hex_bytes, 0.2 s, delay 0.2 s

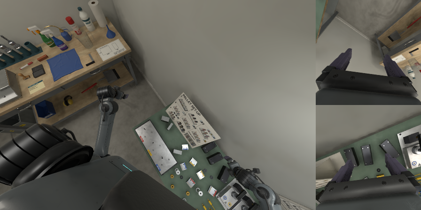R 499 820 -167, 25 96 11, 38 0 -92, 94. L -270 689 319, 0 91 42, -90 -18 39, 94. Base. Head 31 72. Camera 1026, 0 95 31, 100 0 0

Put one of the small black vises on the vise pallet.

8008008008008008000008008008008008008000008067F37FF800800
